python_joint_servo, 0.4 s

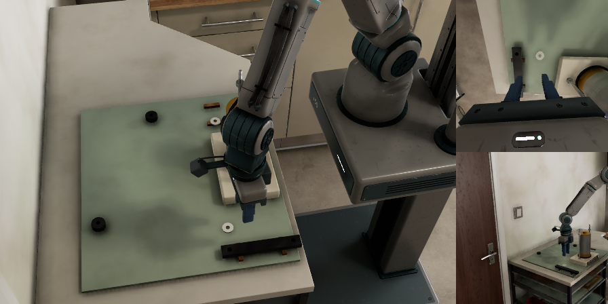R joints -18 25 21 117 -14 40 43, 420 251 113, 0 -1 -100, 8 -100 1, 39. Torso joints 611. Base. Camera 580 893 1059, -13 -63 -76, -98 19 0
arm.servo_j([-0.308, 0.439, 0.365, 2.041, -0.243, 0.705, 0.749])
arm.gripper.move(0.039)
torso.move(0.611)
base.move(0.000, 0.000, 0.000)

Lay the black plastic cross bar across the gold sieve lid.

arm.servo_j([-0.463, 0.519, 0.312, 2.048, -0.267, 0.616, 0.985])
